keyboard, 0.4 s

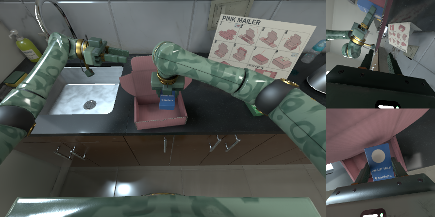R 18 420 371, 2 97 23, 100 -1 -6, 58. L -142 294 447, 99 17 -1, -1 14 99, 40. Base. Head 0 54. Camera 1405, 0 81 58, 100 0 0

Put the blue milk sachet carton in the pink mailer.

R> a47 f26 s7 q2 x10
